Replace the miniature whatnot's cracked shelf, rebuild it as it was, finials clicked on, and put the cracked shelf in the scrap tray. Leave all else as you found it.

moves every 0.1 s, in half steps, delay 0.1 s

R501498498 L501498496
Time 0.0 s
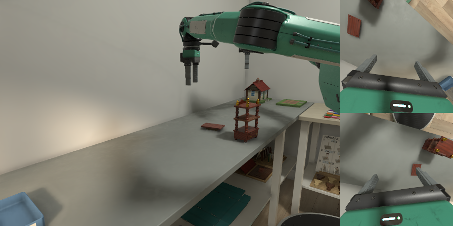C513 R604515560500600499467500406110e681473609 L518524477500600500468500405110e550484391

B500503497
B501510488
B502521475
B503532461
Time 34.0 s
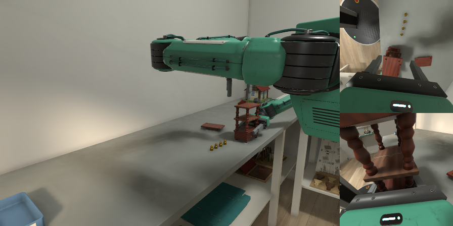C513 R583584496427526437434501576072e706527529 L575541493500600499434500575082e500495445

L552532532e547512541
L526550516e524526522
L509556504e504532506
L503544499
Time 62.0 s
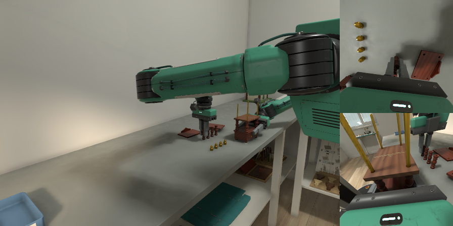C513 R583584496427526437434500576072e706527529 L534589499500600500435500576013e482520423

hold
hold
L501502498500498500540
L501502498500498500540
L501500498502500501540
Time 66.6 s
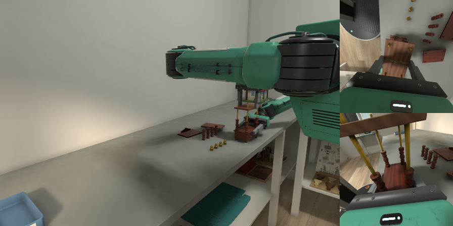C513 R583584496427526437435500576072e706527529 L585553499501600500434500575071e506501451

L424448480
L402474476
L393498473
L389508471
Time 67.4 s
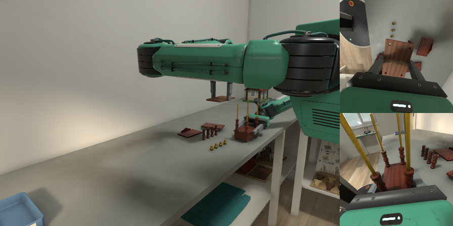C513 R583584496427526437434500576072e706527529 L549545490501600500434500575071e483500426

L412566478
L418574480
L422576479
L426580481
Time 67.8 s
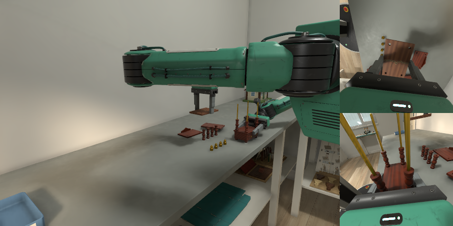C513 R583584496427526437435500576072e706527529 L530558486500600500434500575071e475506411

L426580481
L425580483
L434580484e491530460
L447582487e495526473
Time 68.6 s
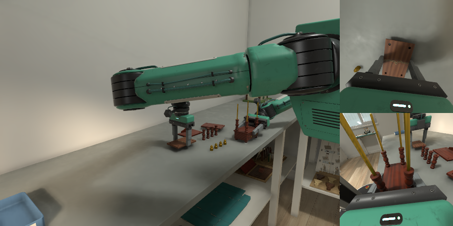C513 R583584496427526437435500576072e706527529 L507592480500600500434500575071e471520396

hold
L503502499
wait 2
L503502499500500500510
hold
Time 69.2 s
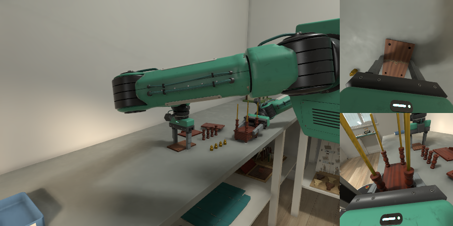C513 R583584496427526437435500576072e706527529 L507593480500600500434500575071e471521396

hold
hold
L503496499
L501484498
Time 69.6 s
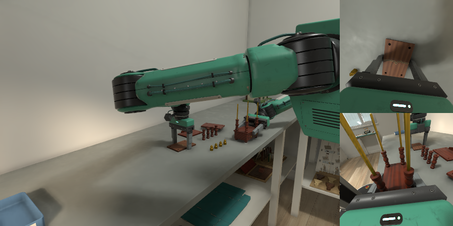C513 R583584496427526437435500576072e706527529 L507593480500600500434500575081e471521396

L507464505500508500500
L515446516500520500500
L528444534500530500500
L542452552500536500500
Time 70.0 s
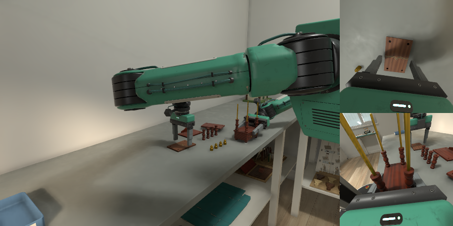C513 R583584496427526437435500576072e706527529 L509586483500600500441500581081e472517400

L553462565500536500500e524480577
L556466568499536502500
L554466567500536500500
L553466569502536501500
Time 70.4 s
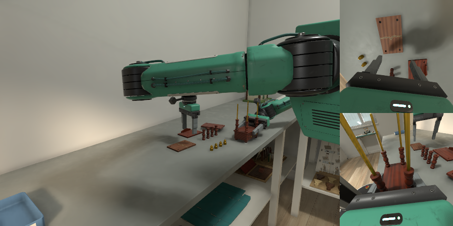C513 R583584496427526437435500576072e706527529 L518579494500600500461500592081e476514412

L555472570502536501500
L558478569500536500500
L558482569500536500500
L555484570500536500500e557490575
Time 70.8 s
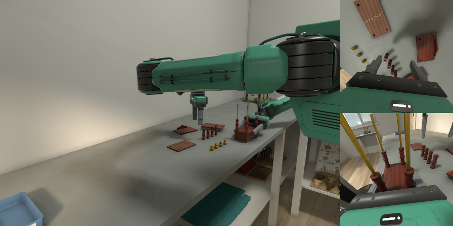C513 R583584496427526437435500576072e706527529 L529573509500600500487500599081e484513428

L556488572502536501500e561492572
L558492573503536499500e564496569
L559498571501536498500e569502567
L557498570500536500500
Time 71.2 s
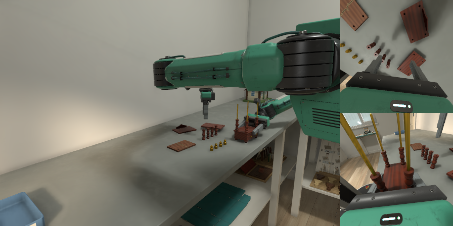C513 R583584496427526437435500576072e706527529 L541571524500600500513500599081e497511443

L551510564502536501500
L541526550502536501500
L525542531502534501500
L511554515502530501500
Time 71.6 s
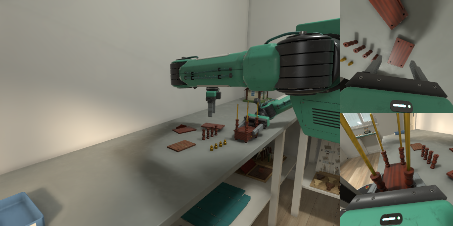C513 R583584496427526437435500576072e706527529 L551573538500600500538500592081e511513454

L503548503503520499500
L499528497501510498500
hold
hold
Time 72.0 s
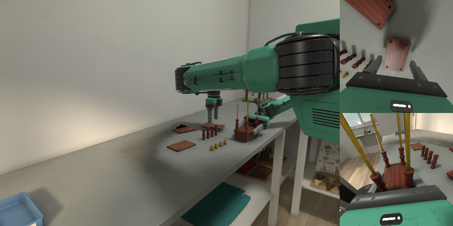C513 R583584496427526437435500576072e706527529 L553582540500600500552500585081e514518456

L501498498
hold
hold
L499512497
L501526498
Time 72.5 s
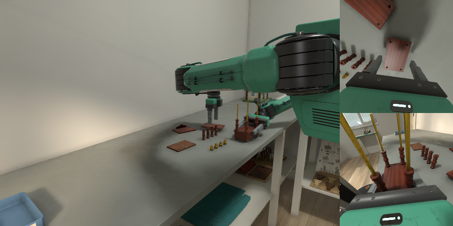C513 R583584496427526437434500576072e706527529 L553583540500600500552500585081e514518456

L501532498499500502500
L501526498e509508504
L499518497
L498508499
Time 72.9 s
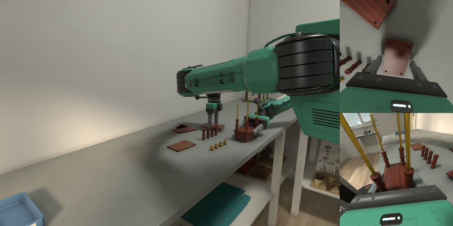C513 R583584496427526437434500576072e706527529 L553589540500600500552500585081e515521456

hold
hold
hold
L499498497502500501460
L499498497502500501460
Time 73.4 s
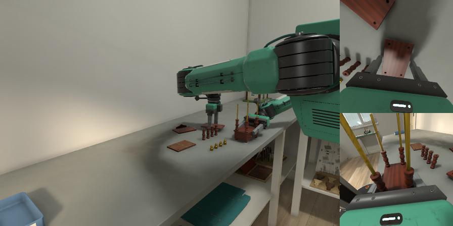C513 R583584496427526437434500576072e706527529 L553590540500600500552500585081e515521456

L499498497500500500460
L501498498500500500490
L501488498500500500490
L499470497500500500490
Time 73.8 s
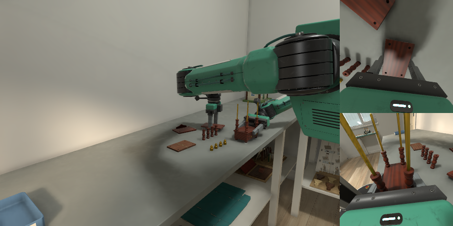C513 R583584496427526437434500576072e706527529 L553589540499600500552500585071e515520456

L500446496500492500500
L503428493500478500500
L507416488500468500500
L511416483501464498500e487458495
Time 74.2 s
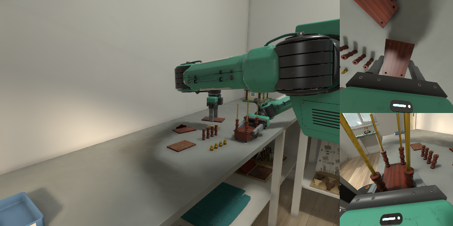C513 R583584496427526437434500576072e706527529 L554578539499600500543500590071e514516456

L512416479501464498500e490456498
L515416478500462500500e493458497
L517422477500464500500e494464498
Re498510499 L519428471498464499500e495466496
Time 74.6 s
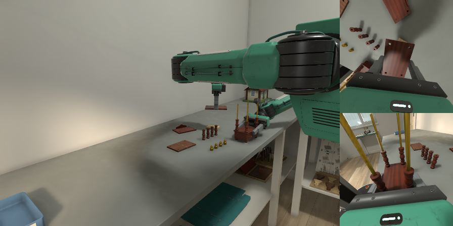C513 R583584496427526437434500576072e706527529 L557559535500600501515499599071e510505454

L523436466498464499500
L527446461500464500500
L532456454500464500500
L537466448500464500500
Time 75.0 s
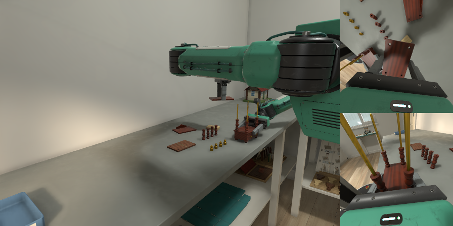C513 R583584496427526437434500575072e706527529 L563548527500600500489500599071e508500452

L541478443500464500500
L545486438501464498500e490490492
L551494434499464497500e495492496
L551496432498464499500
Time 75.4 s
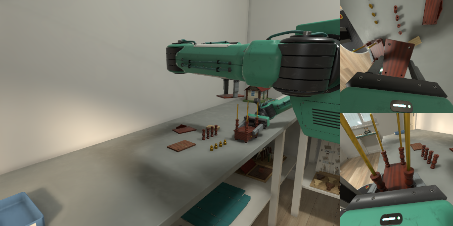C513 R583584496427526437434500575072e706527529 L572545515500600501464499593071e506497451

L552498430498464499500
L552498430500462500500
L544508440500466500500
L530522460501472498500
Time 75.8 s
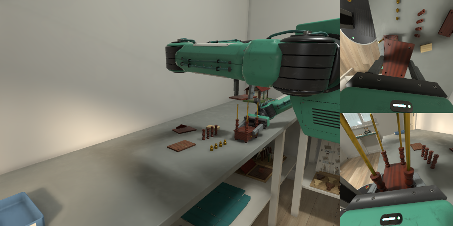C513 R583584496427526437434500575072e706527529 L582545503500600500443499582071e506497451

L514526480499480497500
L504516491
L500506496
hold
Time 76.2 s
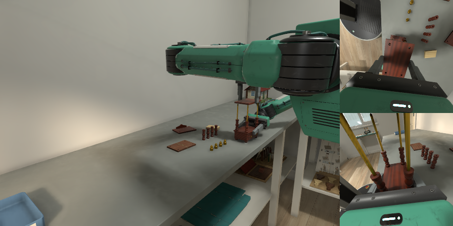C513 R583584496427526437434500575072e706527529 L585549499501600500434500575071e506500451

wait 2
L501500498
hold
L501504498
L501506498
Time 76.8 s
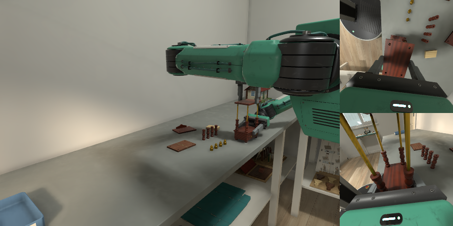C513 R583584496427526437434500575072e706527529 L585549499501600500434500575071e506500451

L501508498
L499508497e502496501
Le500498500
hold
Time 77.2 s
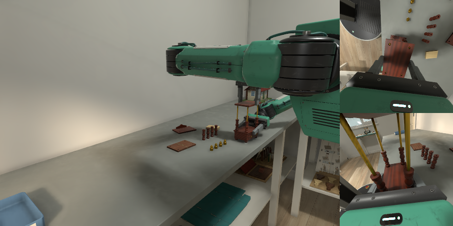C513 R583584496427526437434500575072e706527529 L585551499500600500434500575071e506500451

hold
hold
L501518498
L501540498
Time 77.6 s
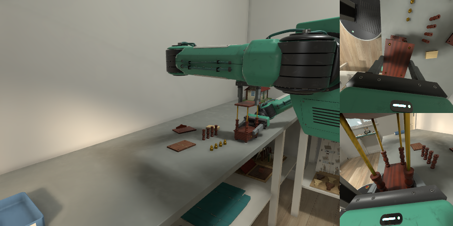C513 R583584496427526437434500575072e706527529 L585552499500600500434500575071e506500451

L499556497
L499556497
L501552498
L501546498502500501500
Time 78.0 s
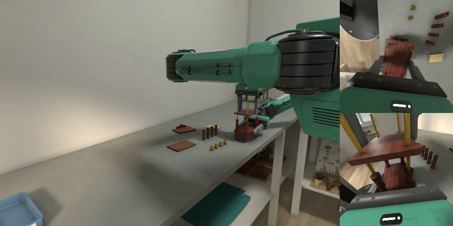C513 R583584496427526437434500576072e706527529 L585564499500600500434500575071e506508451

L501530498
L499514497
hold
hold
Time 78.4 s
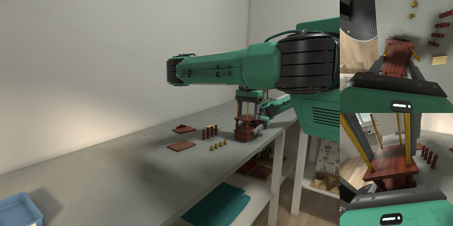C513 R583584496427526437435500576072e706527529 L585568499500600500434500575071e506510451

L501502498500500500510
hold
hold
hold
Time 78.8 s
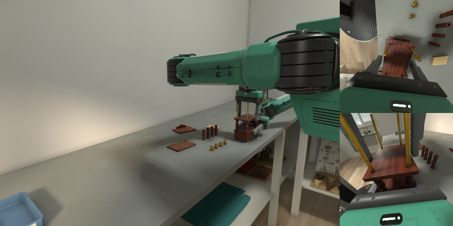C513 R583584496427526437434500576072e706527529 L585569499500600500434500575081e506510451

L499478497
L498442499e497464501
L498412499
L499402497
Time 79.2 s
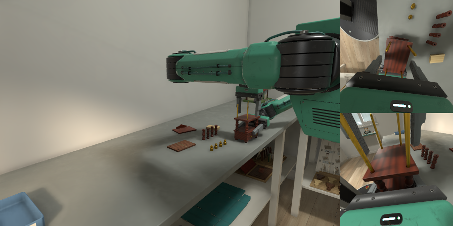C513 R583584496427526437434500576072e706527529 L585561499500600500434500575081e506507451

L484410496
L456424498
L428450499
L406480499
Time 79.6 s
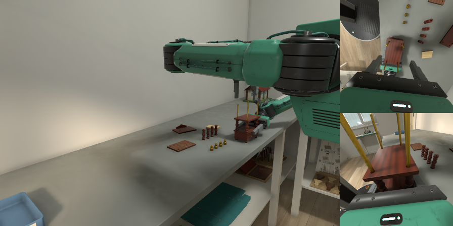C513 R583584496427526437434500576072e706527529 L579544499500600500434500575081e504497449

L398504498e442502444
L396522497
L403538498
L409554498
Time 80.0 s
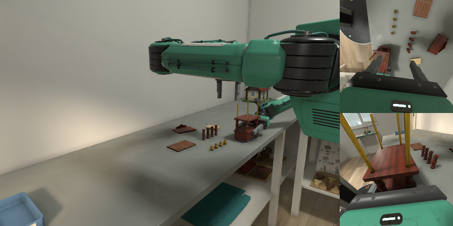C513 R583584496427526437434500576072e706527529 L559546499500600500434500575081e492497438

L415566498
L422570498
L430576499
L442584500
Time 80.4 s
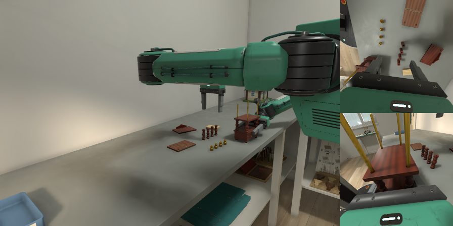C513 R583584496427526437434500576072e706527529 L542560499500600500434500575081e484505428

L458586499e490536481
L477574498
L492552499
L498526499
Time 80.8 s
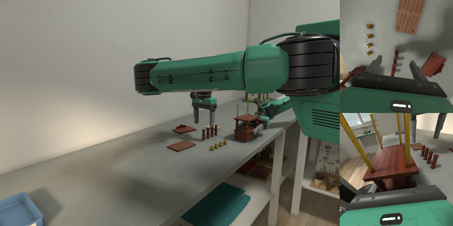C513 R583584496427526437435500576072e706527529 L534577499500600500434500575081e481514423

L501508498
hold
hold
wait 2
L503516499502500501460
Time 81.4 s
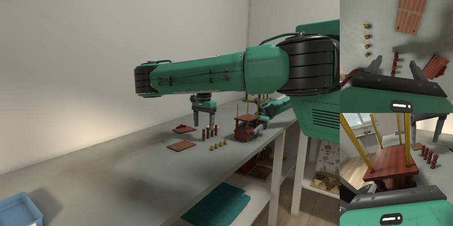C513 R583584496427526437435500576072e706527529 L534579499500600500434500575081e481515423

L502536501502500501460
L501546498500500500460
L501542498500500500471
L501526498
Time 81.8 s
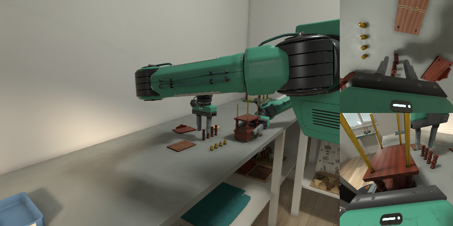C513 R583584496427526437435500576072e706527529 L534585499500600500434499575037e482518423

L501512498
L500502500500500500500
hold
hold
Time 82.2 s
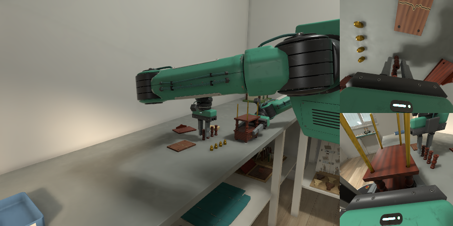C513 R583584496427526437435500576072e706527529 L534589499500600500434500575026e483520423

hold
L499498497500500500474
hold
hold
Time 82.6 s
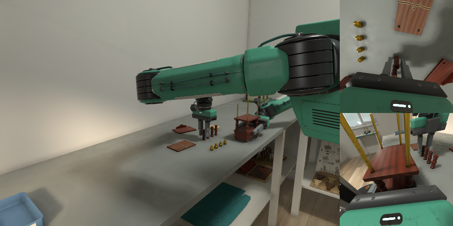C513 R583584496427526437435500576072e706527529 L534589499500600500434500575014e482520423

hold
L500488500
L500470500
L503444497
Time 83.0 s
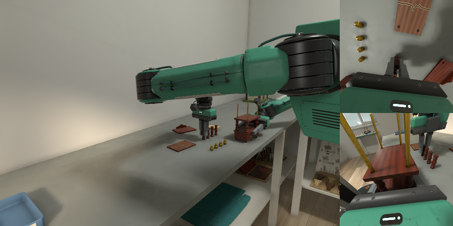C513 R583584496427526437435500576072e706527529 L534587499500600500434500575013e482520423

L508420495e497460503
L524406492e502450511
L543404488
L560412482
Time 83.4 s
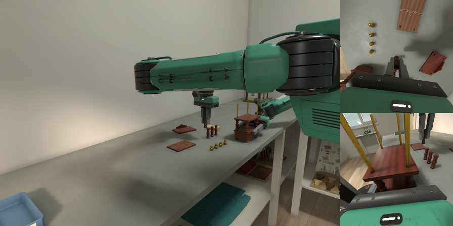C513 R583584496427526437434500576072e706527529 L537571498500600501434499575013e482512424

L567416480
L572420480
L574420479
L577424478e529458537
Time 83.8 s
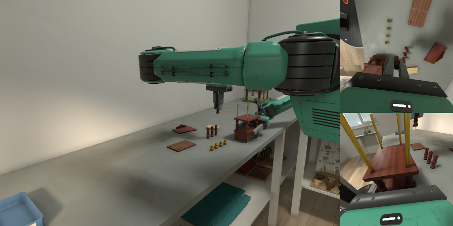C513 R583584496427526437434500576072e706527529 L551554495500600500434499575013e485504429

L581428477e533452538
L588446475
L598468473
L588496475
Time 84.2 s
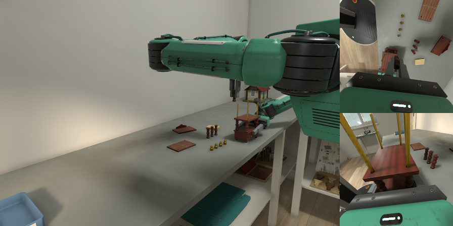C513 R583584496427526437434500576072e706527529 L569541490499600500434499575013e492495437

L563518481
L534526489
L511518493
hold
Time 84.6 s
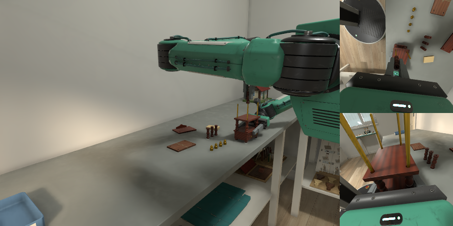C513 R583584496427526437434500576072e706527529 L581544487500600500434500575013e499495445

L499500497
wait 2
L499500497
L499502497
L499506497
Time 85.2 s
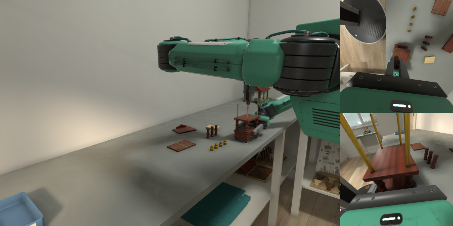C513 R583584496427526437434500575072e706527529 L581545487500600500434500575013e499496445

L499508497
L499508497
L499506497
L501504498
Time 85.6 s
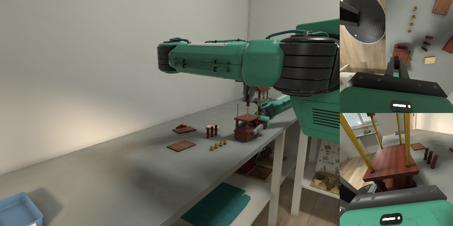C513 R583584496427526437434500576072e706527529 L581546487500600500434500575013e499497445

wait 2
L499498497
L499502497
L499516497
L499534497
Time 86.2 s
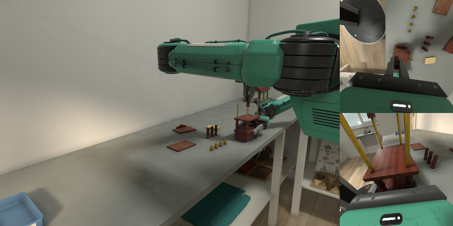C513 R583584496427526437434500576072e706527529 L581547487500600500434500575013e499498445

L499548497
L499552497
L501548498
L501540498
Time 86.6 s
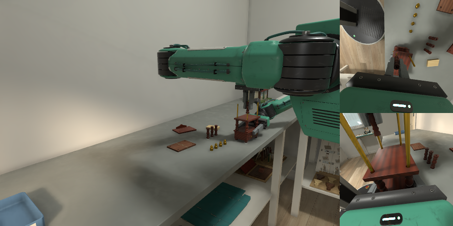C513 R583584496427526437434500576072e706527529 L581557487500600500434500575013e499504445

L501526498
L499514497
hold
hold
